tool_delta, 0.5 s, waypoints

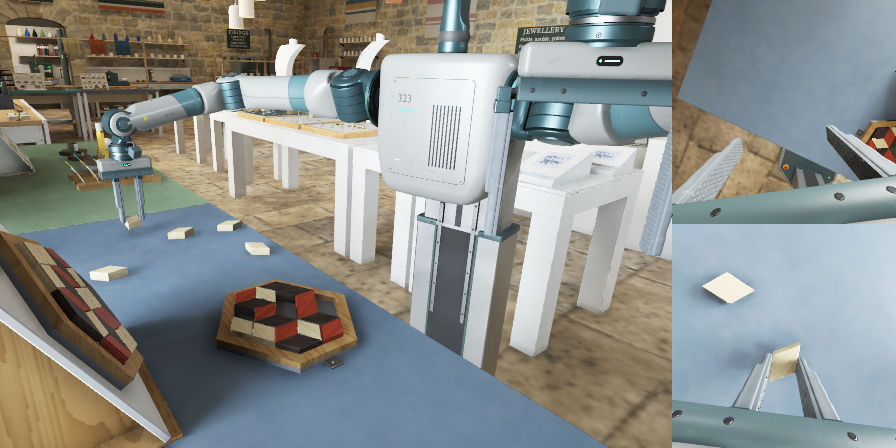R -566 408 1196, 0 100 0, -81 0 -59, 38. L 225 142 401, 0 100 0, -95 0 31, 128. Base. Camera 458, 1 33 94, 100 -2 0

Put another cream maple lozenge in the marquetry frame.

R699484469500500480497 L500499500500500500500 B500500500
